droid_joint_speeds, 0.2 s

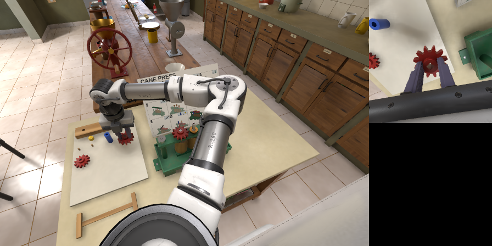R joints 49 98 -95 112 -85 82 74, 702 51 156, 1 0 -100, -22 -98 -1, 27. Torso joints 676. Base. Head -22 49. Camera 243 -29 685, 61 -25 -75, -37 -93 0

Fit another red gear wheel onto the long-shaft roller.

[0.53, 0.20, 0.27, 0.19, 0.30, 0.16, -0.04, 1.00, -0.001, 0.000, 0.000, 0.00, 0.00, 0.00]
